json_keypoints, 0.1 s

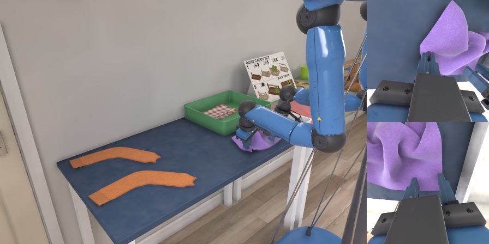R 338 -30 846, 19 5 -98, 26 -96 0, 42. L 358 140 852, 22 -32 -92, 5 -94 34, 4. Base. Camera -346 1041 1477, 72 -56 -41, -63 -78 -4
{"right": {"points": [314.8, -36.3, 963.4, 329.9, 0.0, 845.8, 346.4, -60.2, 845.9]}, "left": {"points": [331.7, 178.6, 962.1, 359.1, 128.7, 855.8, 357.9, 151.3, 847.6]}, "base": [0.0, 0.0, 0.000]}

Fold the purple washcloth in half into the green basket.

{"right": {"points": [314.6, -36.2, 952.9, 330.1, -1.2, 835.4, 345.9, -58.5, 835.4]}, "left": {"points": [331.9, 178.8, 961.9, 359.2, 130.7, 854.9, 358.2, 149.4, 848.1]}, "base": [0.1, 0.1, 0.000]}
